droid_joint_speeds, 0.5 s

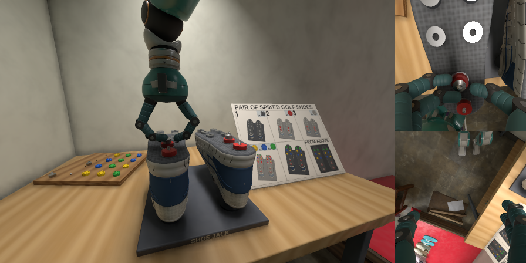R joints 106 60 -48 105 110 -114 -14, 412 -153 347, 0 0 -100, 1 100 0, 126, tips 0 -75 146, 12 74 147, -12 74 147. L joints 147 -11 134 136 75 68 -124, 318 309 179, -1 0 -100, 77 -64 -1, 17, tips 0 22 129, 12 -19 132, -12 -5 126. Torso joints 457. Base. Head 46 11. Camera 171 66 257, 68 70 -19, 72 -70 0

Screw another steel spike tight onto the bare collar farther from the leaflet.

[0.00, 0.01, 0.00, 0.00, 0.00, 0.00, 0.00, 0.00, 0.000, 0.000, 0.000, 0.000, 0.000, 0.000, 0.000, 0.000, 0.000, 0.00, -0.01, 0.00, 0.00, 0.00, 0.00, 0.00, 0.81, 0.000, -0.003, 0.000, 0.000, 0.001, -0.002, 0.000, 0.000, 0.003, 0.000, 0.000, 0.000, 0.000, 0.00, 0.00]
